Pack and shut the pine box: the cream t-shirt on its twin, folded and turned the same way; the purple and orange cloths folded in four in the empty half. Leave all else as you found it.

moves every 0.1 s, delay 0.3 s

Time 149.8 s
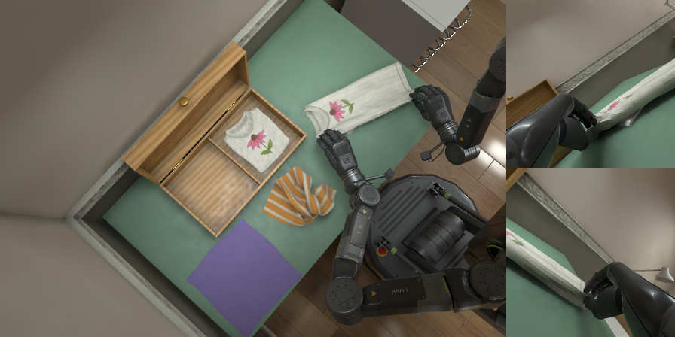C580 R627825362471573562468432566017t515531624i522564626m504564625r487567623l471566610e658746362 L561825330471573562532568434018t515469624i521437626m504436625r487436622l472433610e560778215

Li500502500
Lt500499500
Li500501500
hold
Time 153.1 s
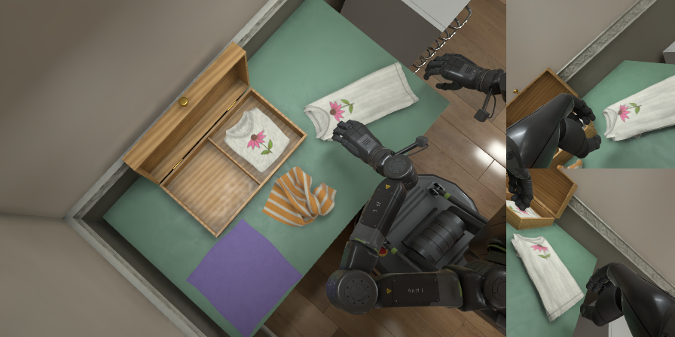C580 R630795365479597515421474556028t515525624i521569625m504569625r487569622l472571609e724728383 L569796324484597520561526425028t515475624i521432625m504431625r487432622l472429609e556748225

R501500499
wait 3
Lt500501501i500498501
Lt500509502i501489502m500494501r501505498l500501500
Lt500522502i501479502m501482502r502519485l503514495
Lt500530499i502470499m501471501r503529464l506527482
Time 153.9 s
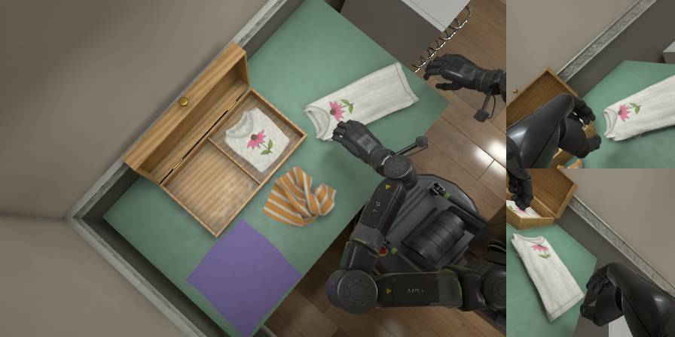C580 R630796365479597515421474556028t515525624i521569625m504569625r487569622l472571609e724728383 L569796324484597520561526425029t515475624i521431625m504431625r487432622l472429609e556748225

Lt500527497i502474497m502471499r502521455l507529460
Lm501480498r501507464l504517461
Lm501491498r500500484
Lr500501496
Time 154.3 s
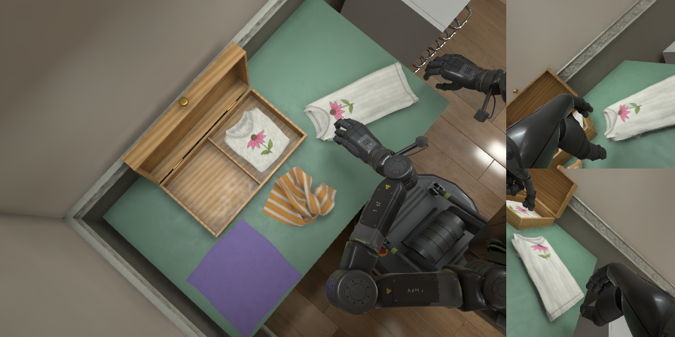C580 R630796365479597515421474556028t515525624i521569625m504569625r487569622l472571609e724728383 L569796324484597520561526425089t515505625i523400626m505403627r490461585l478458587e556748225

Lr500500498l500500498
Rt500499500i500502501 Ll500500498
Rt500491502i501511503m500506502r501495497l501499500
Rt500478502i502520503m501518503r502479484l503486496 Lr500499499
Rt500471500i503529499m502529501r502473467l506474482 Lr500499499l500499499
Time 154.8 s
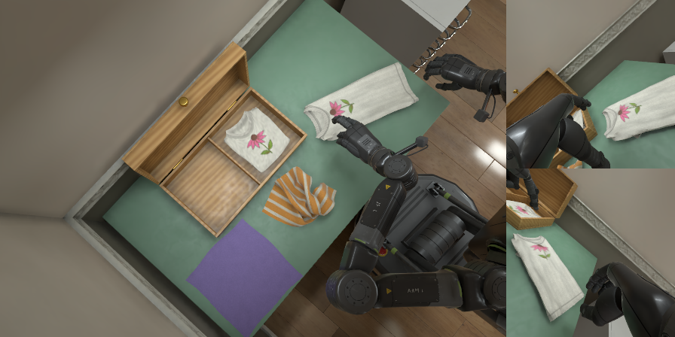C580 R630796365479597515421474556029t515525624i521569625m504569625r487569622l472571609e724728383 L569796324484597520561526425096t515512623i524394624m506394625r490461568l479462562e556748225

Rt500473497i502525497m502528499r502478454l507471460
Rm501520497r501494465l503484459 Ll500499499
Rt500492498r500500481l500497475
Rr500501495l500501490 Ll500500499
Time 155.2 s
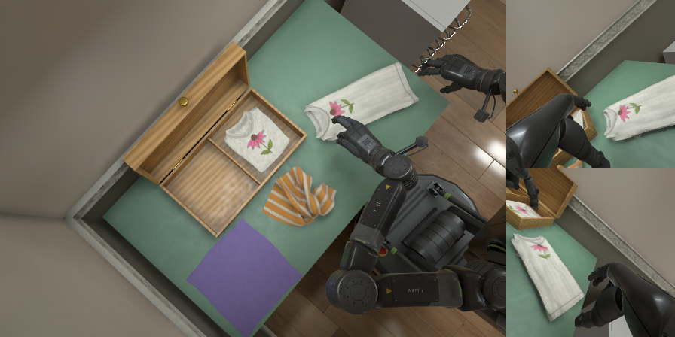C580 R630796365479597515421474556088t515496625i523600626m506597627r489540587l478542587e724728383 L569796324484597520561526425096t515512623i524394624m506394625r490460567l479462561e556748225

Rr500500498l500501497 Ll500500499
Rr500500498 B500497503
Rr500500498l500500499 B500487513
L501499500 B500472529
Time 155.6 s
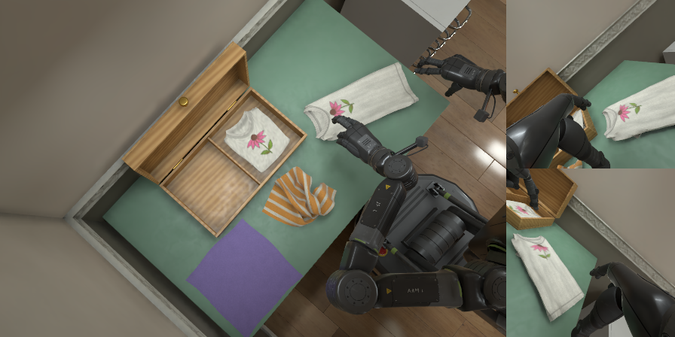C580 R630796365479597515421474556096t515488623i524604625m506607625r490540568l479539561e724728383 L569796324484597520561526425096t515512623i524394624m506394625r490460566l479461560e556748225

B500458543
B500448553
B500441560
B500440562
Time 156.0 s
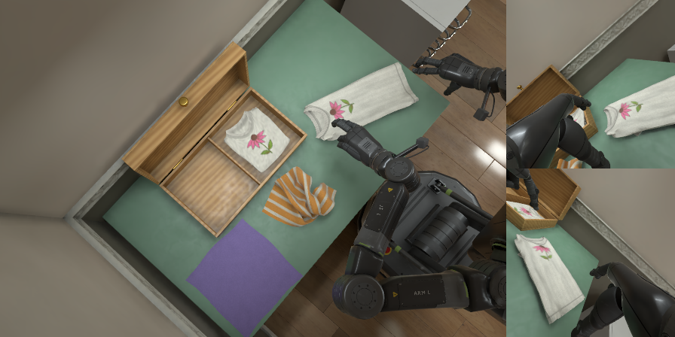C580 R629796367478597514418474551096t515488623i524604625m506607625r490540566l478539560e722729393 L571796322483597519566526430096t515512623i524394624m506394625r490460566l478461560e566748223

R499499498 B501442560
B501448554
B501458544
B500472530
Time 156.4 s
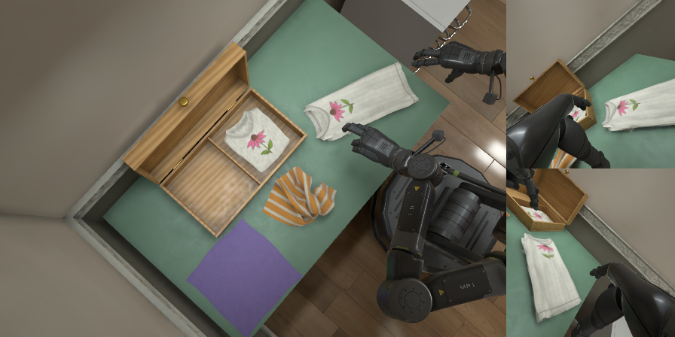C580 R629796375476597509410474536096t515488623i524604625m506607625r490540566l478539560e715728415 L579796320479597516577526442096t515512623i524394624m506394625r490460566l478461560e591748220

B500487514
hold
hold
hold
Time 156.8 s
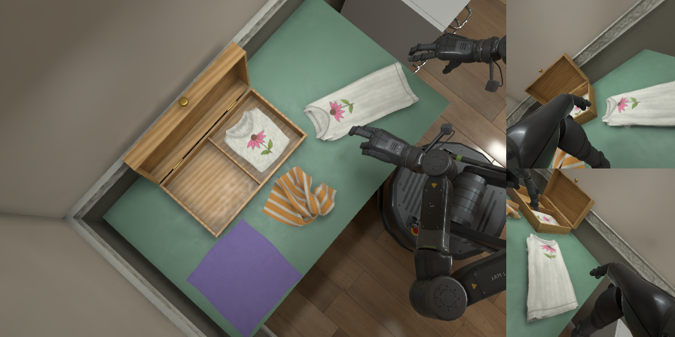C580 R627796379475597507407474527096t515488623i524604625m506607625r490540566l478539560e708728426 L583796320478597514582526450096t515512623i524394624m506394625r490460566l478461560e605748220

hold
hold
hold
hold
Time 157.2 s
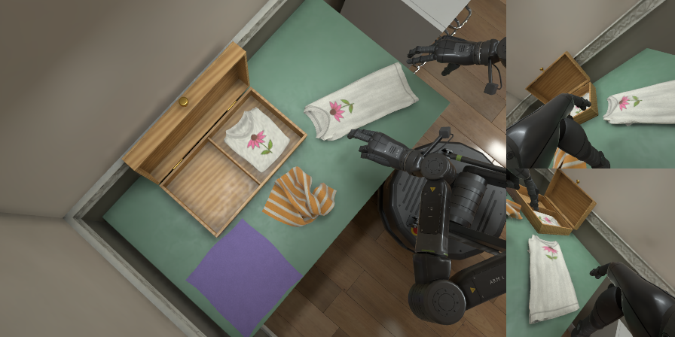C580 R627796377476597507407474527096t515488623i524604625m506607625r490540566l478539560e709728426 L582796318478597514582526450096t515512623i524394624m506394625r490460566l478461560e604748220

hold
R496499500499498500500t500504501i500496500m500495500 L501499501501499499500t500496501i500504501m500505500
R492500501498496500500t500509501i500490500m500489500 L502500504502497499500t500490501i500510501m500510500
R489500501497495499500t500511501i500490500m500487500 L503500507502496498500t500489501i500514501m500512500
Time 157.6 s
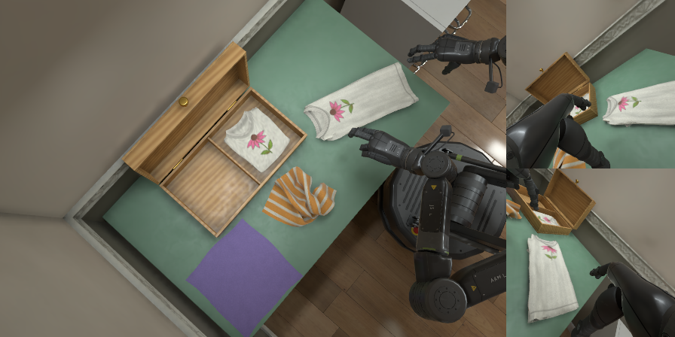C580 R627796378475597507407474527096t515488623i524604625m506607625r490540566l478539560e709728426 L582796319478597514582526450096t515512623i524394624m506394625r490460566l478461560e604748221

R487501501497494499500t500513500i500493499m500488500 L504500508502495498500t500488500i500512500m500512500
R484500501496493499500t500505500i500498499m500495500 L504500508503494497500t500495501i500501500m500503500r500500499
R483500501496492499500t500505500i500496500m500496500 L504501508503494497500t501482500i500506500m500508499r500500497l500499498
R481500501495492499500t501506500m500496500r500500499l501500499 L504501509503493497500t500499500i500499500m500501500r500500499l501500500
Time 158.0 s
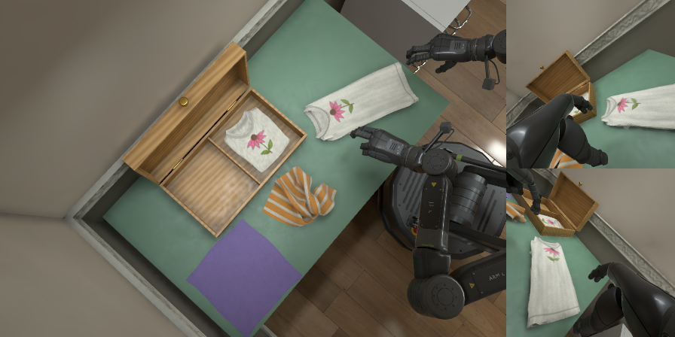C580 R623796378476597502405476522077t515500624i523592626m506593625r490540566l478539560e709729426 L583796321480597515585525454076t515499625i524409626m506407625r490460566l478461560e603748224

R480501502495491499500t500502500m500498500r501500500 L505501511503493497500t500490499i500506500m500506500r500500499l501500499
R478502502495490499500t500505500i500497500m500497500r500500499 L505501512504492496500t500506500i500500499m500500501r500500502l500500501
R477502502495490499500t500499500i501500500m501500500r500500501e489503498 L505501512504492496500t500504499l500500501
R476502501494489498500i500501500e486504497 L505501512504492496500i500498500m500498500r500500501
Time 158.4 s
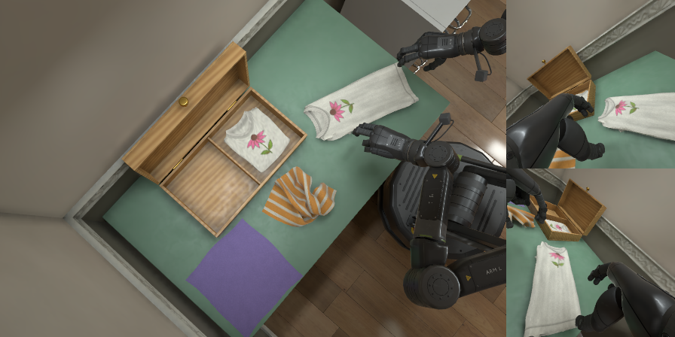C580 R615797378479597494403479512066t515507624i523588626m506588625r490540566l479539559e707730426 L585797325483597518590523464064t515490625i524411626m506412625r490460565l479461559e601749229

R475501501494489498500i500501500m500501500e484503496 L506501512504492496500
R476501501494489499500e482505495 L506502512504491496500t500501500
R477502500495489499500t500499500e480509495 L505502512505490497500
R479504498495488498500 L505505511505489497500
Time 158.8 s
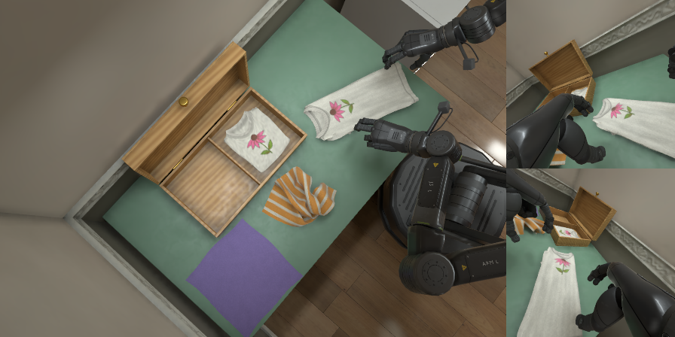C580 R605798378483597483401483499067t515506624i524588626m507588625r490540567l479539559e702731425 L587798330486597522595519475068t515494624i524411625m506412625r490460566l479461560e599750236

R481505496495488497500r500500499 L505505511505488498500e498504521
R483507494495488496500 L506507510505487498500e499505523
R483507493496487497500 L506506510506488498500
R484506493496487497500 L505507510506488498500
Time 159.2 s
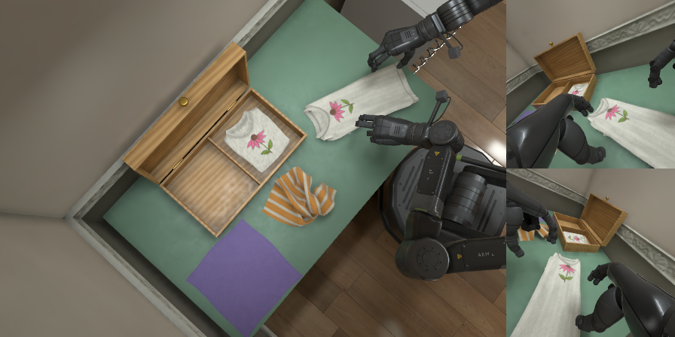C580 R596800377490596474402486485067t515506624i524588626m506588625r490540566l479539559e695737423 L588800335487596526598516491068t515495624i524411625m506412625r490460566l479461560e598753244

R484506494496488497500 L505507509505488498500
R484506494496488497500 L505506510505488498500
R484507494496488497500 L505506510505488498500
R484506494496489497500 L505506510505489498500
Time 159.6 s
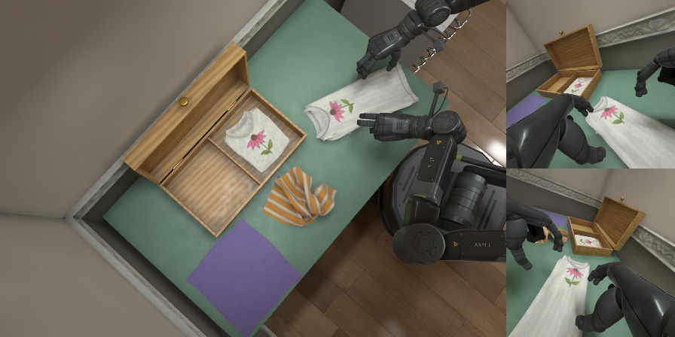C580 R590803375500595467406489469067t515506624i524588626m506588625r490540566l479539559e686748421 L590803340484594531599514509068t515495624i524411625m506412625r490460566l479461560e598756252

R485506494496490497500 L505506508505489499500
R487506494497491497500 L505507507504490499500
R490508494498492497500 L504509508503492499500e503507516
R495512493499495499500 L501513508502495499500e502506511
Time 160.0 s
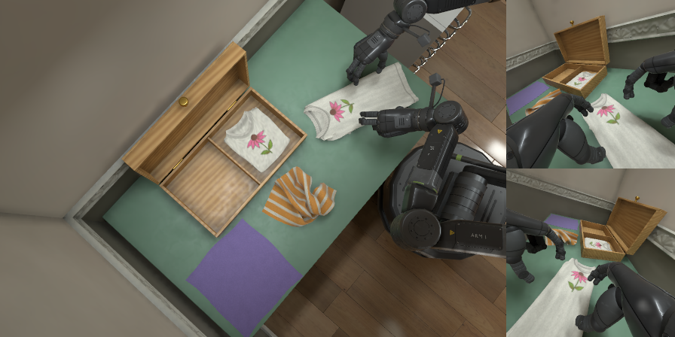C580 R583806373510592463411491455067t515506624i524588626m506588625r490540566l479539559e676757414 L591806344481592535596510526068t515495624i524411625m506412625r490460566l479461560e598760260

R501518492 L498517507
R504519493500500500500 L498518505
R504517494 L499517505
R503514495 L499514504
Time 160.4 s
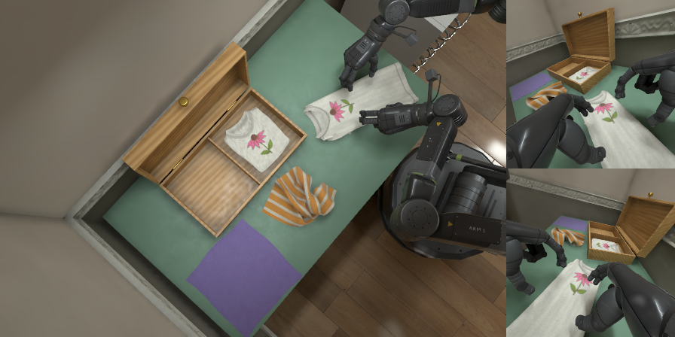C580 R581811370515591462415492448067t515506624i524588626m506588625r490540566l479539559e670762408 L592811347480591536594508534068t515495624i524411625m506412625r490460566l479461560e599763265

R503512495e499504499 L499512503
R502506497 L499507502
hold
hold
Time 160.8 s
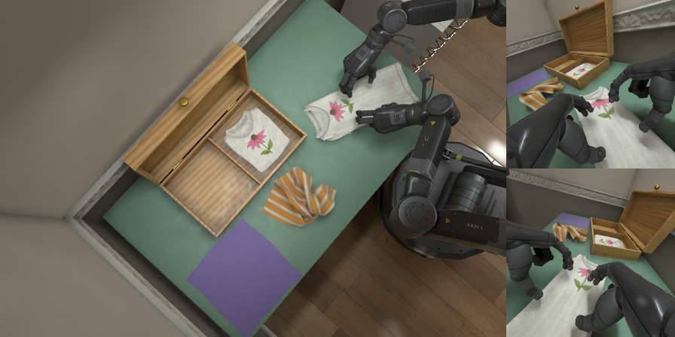C580 R582818368515591461415492449067t515506624i524588626m506588625r490540566l479539559e670765408 L591818349480591536594508534068t515495624i524411625m506412625r490460566l479461560e600767267

hold
L501498499
hold
hold
L500498498
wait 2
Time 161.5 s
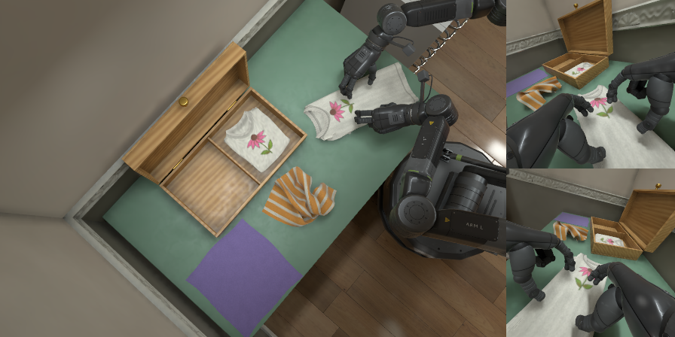C580 R582818368515591462414492449067t515506624i524588626m506588625r490540566l479539559e670764408 L591818350480591536594508534068t515495624i524411625m506412625r490460566l479461560e600768267

L501499500
hold
R501500499 L501500500
R500502499 L501502499
R500504499 L501504500
R500506500 L501507500
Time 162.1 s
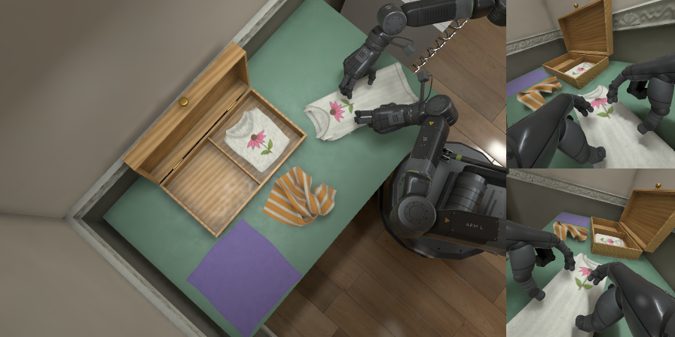C580 R582818368515591462414492449067t515506624i524588626m506588625r490540566l479539559e670764408 L591818349479591536594508534068t515495624i524411625m506412625r490460566l479461560e600768267

R501508500 L501508501
R501510500 L501510501e501503502
R501510500 L500510501
R501510500 L500511500
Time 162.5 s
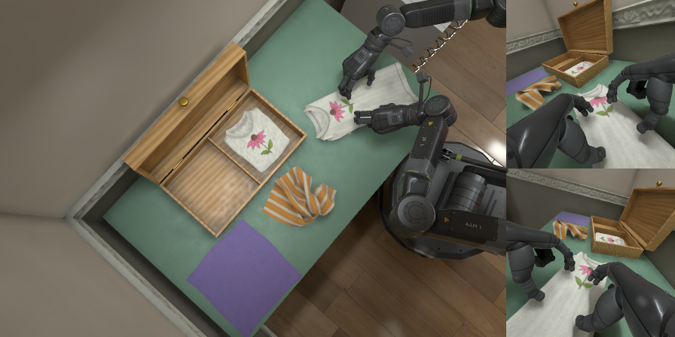C580 R582821368515591461414492449067t515506624i524588626m506588625r490540566l479539559e670766408 L591821350480591536594508534068t515495624i524411625m506412625r490460566l479461560e600769267

R501509500 L500510500
R501509500 L501509500
R500507499 L501508499
R501506499 L501506499
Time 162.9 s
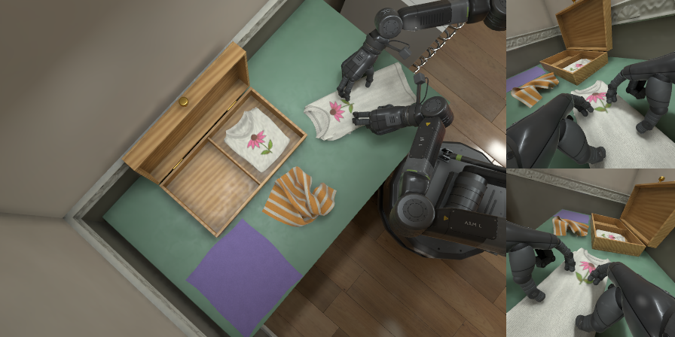C580 R582826368515591461414492449067t515506624i524588626m506588625r490540566l479539559e670769407 L590826350479591536594508534068t515495624i524411625m506412625r490460566l479461560e601771268

R501503499 L500503499
hold
hold
R501502499t500503500i500498500m500497500 Lt499497500i500502500m500503500
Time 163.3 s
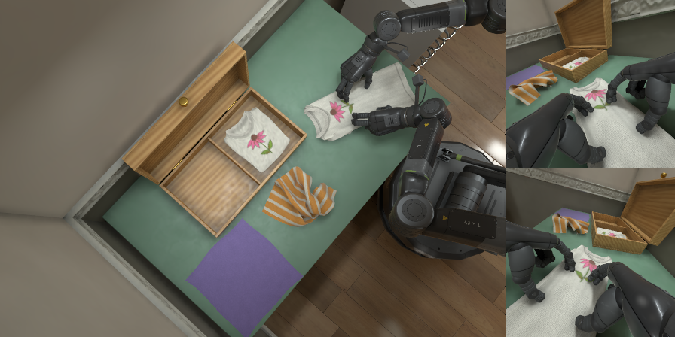C580 R582828368515591462414492449068t515505624i524588626m506588625r490540566l479539559e669770406 L591828350479591536594508534068t515494624i524411625m506411625r490460566l479461560e601773268

Rt500509500i500493500m500492500 L501502500500500500500t500491500i500508500m500508500
Rt499512500i500489500m500488500 Lt500488500i500512500m500512500
Rt499502500i500501500m500499500 L500502499t499498500i500502500m500505500
Rt500515499i500494500m500494499r500500499l500500499 Lt500485499i500505500m499507499r500500499l500500499
Rt501530494i499487498m500487497r500500497l500500498 Lt501472494i499512498m499513497r500500497l501500497
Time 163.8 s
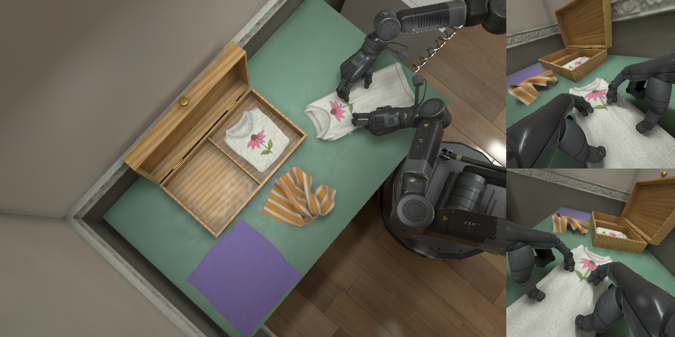C580 R582828368515591462414493449060t516508624i524583626m506583625r490540566l479539559e669771406 L591828350480591536594508533060t516491624i524417626m507415625r490460566l479461560e601773268

Rt502538489i498480496m499482495l500500497 L501502499t502462490i498519497m499518496
Rt501528491i499483496m499483496r500500497 Li499517496m499517496r500500497l501499497
Rt500509498i500491499m500490499r500500497l501501498 Lt500490498i500509499m499511499r500500497l501500497
Rt499495504i500497501m500496502r500500497l501501498 Lt499503503i500504500m500505501r500500497l500500498
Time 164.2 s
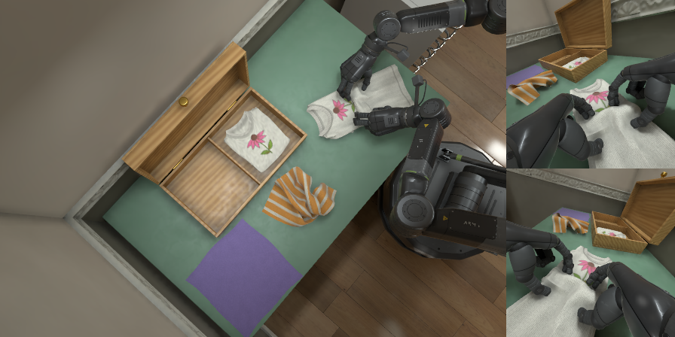C580 R582828368515591462414493449025t517531622i523571625m506572623r490540564l479539558e669771406 L590828350479591536594508534027t517468622i523428625m506426623r490460564l479461558e601773268

Rt499494504i500498501r500500497l501501498 Lt498506503i500502500m500503501r500500497l500500498
Rt498494503m500498501r500500497l500500498 Lt498506503m500503501r500500497l500500498
R501501500500500500500t499495502l500500498 Lt499505502i500500501m500502501l500499498
Rt499496502m500499501r499501499l500501499 Lt499505502r500499499
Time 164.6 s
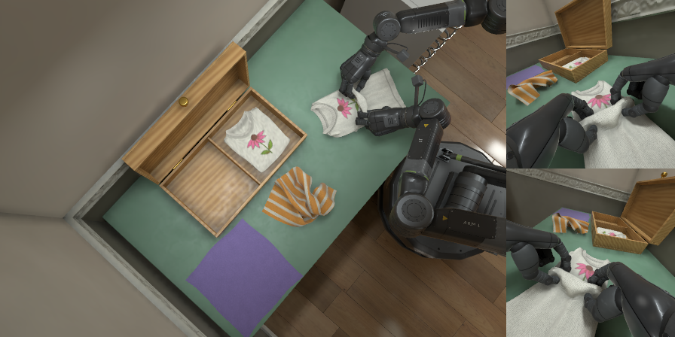C580 R582828368515591461414492449006t517541620i523563624m506563623r490540560l479540555e669771406 L590828350479591536594508534008t517459620i523437624m506434623r490460561l479461555e601773268

Rt499496502i501501501r499502500 Li501499501m500501501r499498500l500499500
Rt499497501m500500501r500502501l500500501 Lt499503501r499498501l500500501
Rr500500502l500499502 Lr500500502l500500502
Ri500499500r500500503l500499503 Lt500502500r500500503l500501503
Rr500499503l500499503 Lr500501503
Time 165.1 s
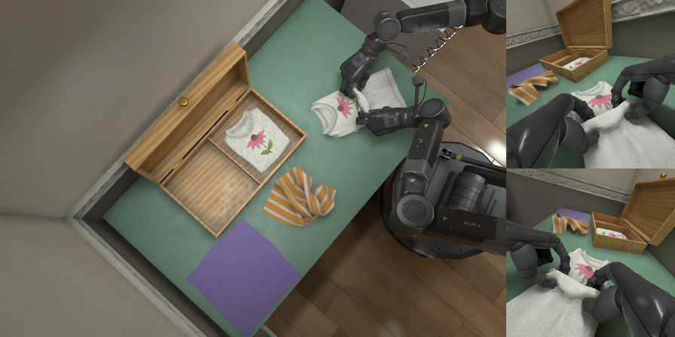C580 R582828368514591461414492449013t516534624i524563625m506562624r490541559l479541553e669771406 L590828350479591536594508534017t516467623i524436625m507435624r490459559l478460553e601773268

Rt500498501r500500503 Lr500500503l501500502
Rl501500502 Lt500501501m500500501l501500502
Rt500504499i500498499m500497500 Lt500495500i499502500m500503500
Rt501516494i499492497m500491497r500500499l501500500 Lt501484495i499508498m499508498r500500499l500500499
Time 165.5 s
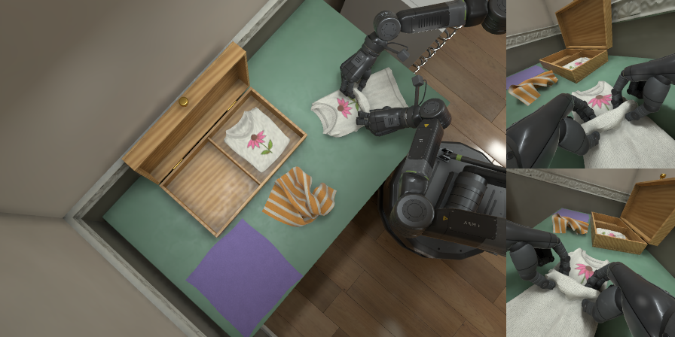C580 R582828368514591461414492449014t516533624i524562625m506562624r490541563l478540556e669771406 L590828350479591536594508534018t516469623i524436625m507435624r490459563l479460556e601773268

Rt503528488i498486495m499486494r500500497l500500498 Lt503472488i498514495m499514495r500500497l500500498
Rt503528486i498486495m499485493 Lt503471485i498515494m499517493l500500498
Rr500500497l500500498 Lt503475488r500500497l501499498
Rt503527486i498486495m499486494r500500497l501501498 Li498514495r500500497l501499498
Rt503528486l501501498 Lt503474487i498515494m498514494l500499498
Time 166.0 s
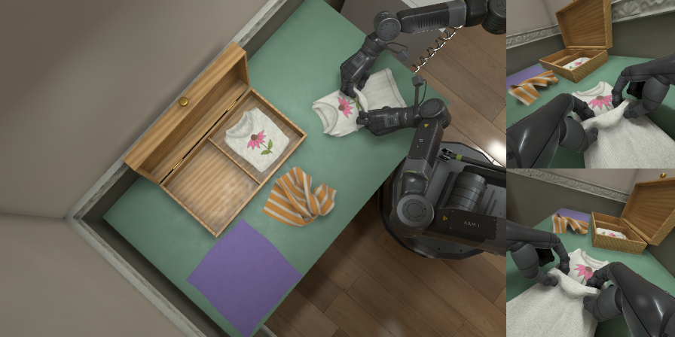C580 R582828368514591461414492449004t516540622i523558624m506558623r490541561l479540556e669771406 L590828350479591536594508534005t516459621i523440624m507439623r490459561l479460556e601773268

Ri497485495m498485494r500501497l500501498 Li498516494m498515494r500499497l500500498
Rt503529485i497485494m498485493l500500498 Lt503474486l500499498
Rt503530485i497484494m498484493l500501498 Lt503473486i497516494
Rr499501499 Lm499516493r499499499l500499499
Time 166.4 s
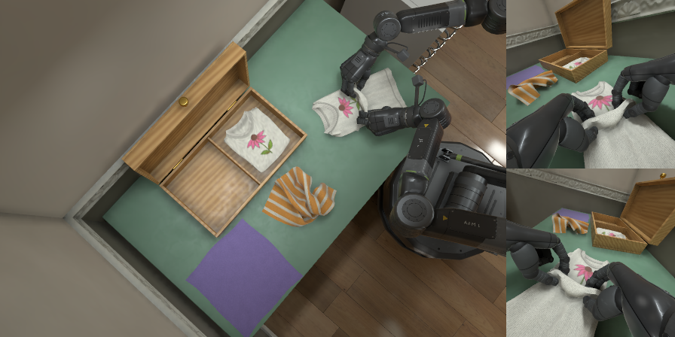C580 R582828368514591461414492449003t516540622i524558624m507557624r490541558l479541553e669771406 L590828350479591536594508534004t516459622i524440624m506440623r490459558l479459553e601773268

Rl500501499 Li497516494
R502501499t503532484i496484493m497484492 Li497517494
Rm497483492 Lt503472486
hold
Lt503471485i497517493m501515493
